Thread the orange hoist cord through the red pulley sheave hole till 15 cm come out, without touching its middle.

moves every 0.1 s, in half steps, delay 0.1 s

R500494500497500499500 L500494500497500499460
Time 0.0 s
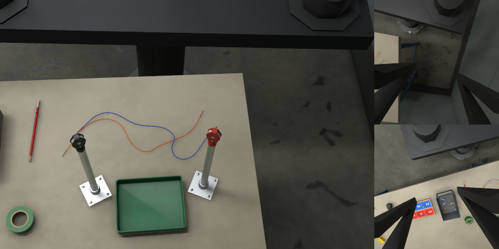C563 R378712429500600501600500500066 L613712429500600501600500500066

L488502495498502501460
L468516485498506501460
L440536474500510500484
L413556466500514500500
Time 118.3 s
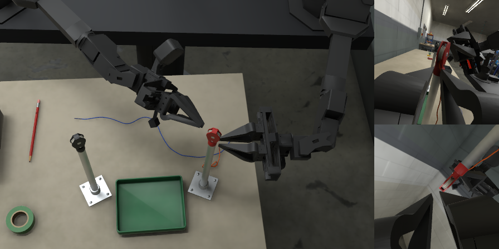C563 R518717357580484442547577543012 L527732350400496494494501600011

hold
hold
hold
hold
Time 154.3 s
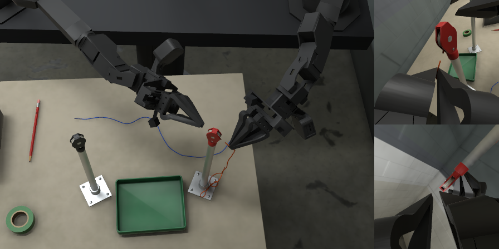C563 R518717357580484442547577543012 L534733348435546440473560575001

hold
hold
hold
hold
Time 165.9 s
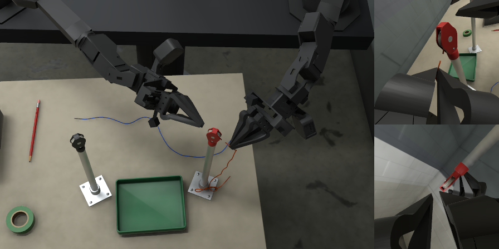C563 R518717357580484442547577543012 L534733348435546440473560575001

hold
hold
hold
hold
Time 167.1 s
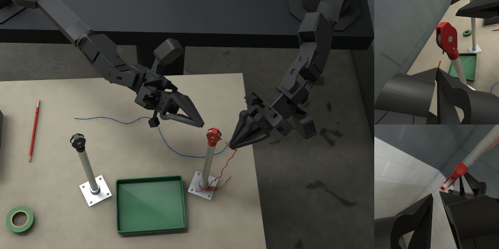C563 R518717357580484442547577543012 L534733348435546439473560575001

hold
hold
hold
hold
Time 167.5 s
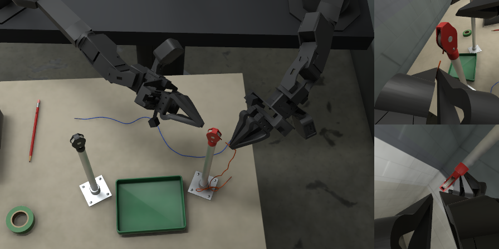C563 R518717357580484442547577543012 L534733348435546439473560575001

hold
hold
hold
hold
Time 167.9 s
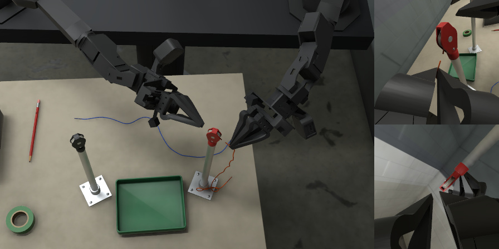C563 R518717357580484442547577543012 L534733348435546439473560575001

hold
hold
hold
hold
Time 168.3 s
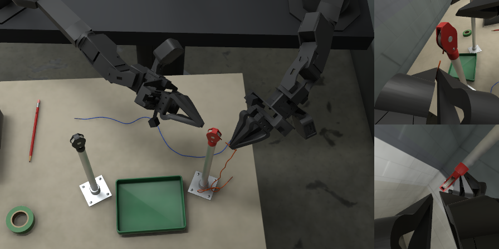C563 R518717357580484442547577543012 L534733348435546439473560575001

hold
hold
hold
hold
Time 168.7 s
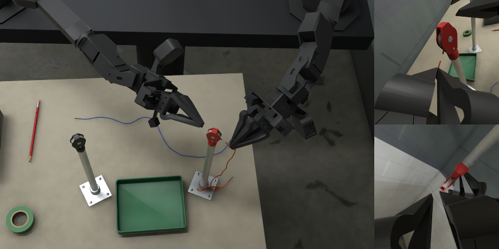C563 R518717357580484442547577543012 L534733348435546439473560575001

hold
hold
hold
hold
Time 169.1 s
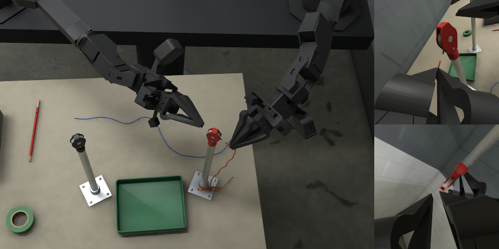C563 R518717357580484442547577543012 L534733348435546439473560575001

hold
hold
hold
hold
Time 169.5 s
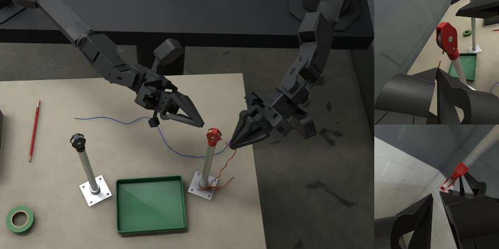C563 R518717357580484442547577543012 L534733348435546439473560575001

hold
hold
hold
hold
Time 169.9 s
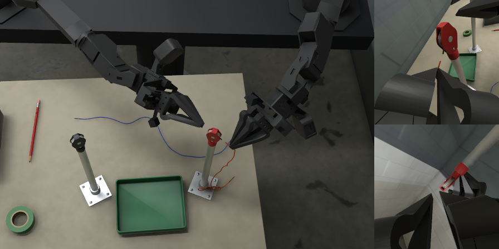C563 R518717357580484442547577543012 L534733348435546439473560575001

hold
hold
hold
hold
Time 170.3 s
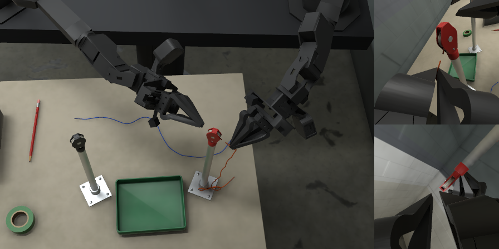C563 R518717357580484442547577543012 L534733348435546439473560575001

hold
hold
hold
hold
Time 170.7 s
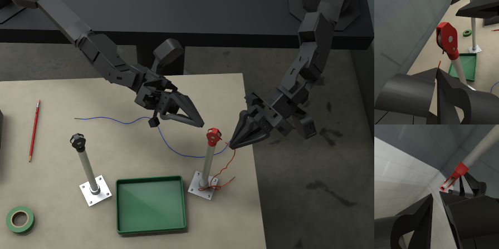C563 R518717357580484442547577543012 L534733348435546439473560575001

hold
hold
hold
hold
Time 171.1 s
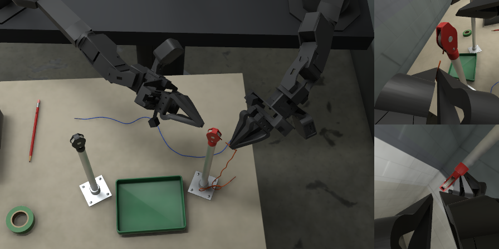C563 R518717357580484442547577543012 L534733348435546439473560575001

hold
hold
hold
hold
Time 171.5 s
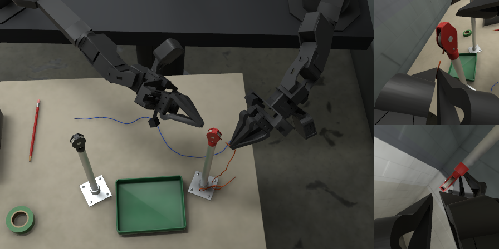C563 R518717357580484442547577543012 L534733348435546439473560575001

hold
hold
hold
hold
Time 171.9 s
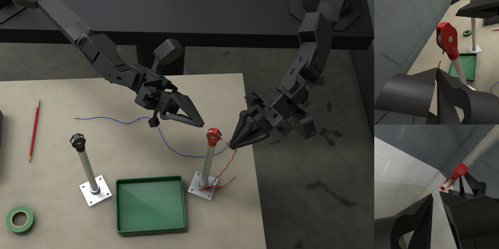C563 R518717357580484442547577543012 L534733348435546439473560575001

hold
hold
hold
hold
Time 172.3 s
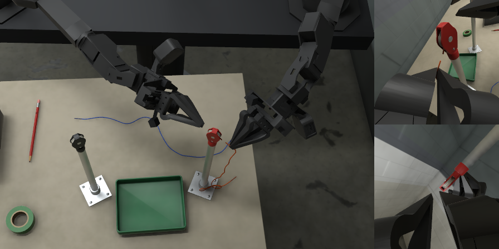C563 R518717357580484442547577543012 L534733348435546439473560575001

hold
hold
hold
hold
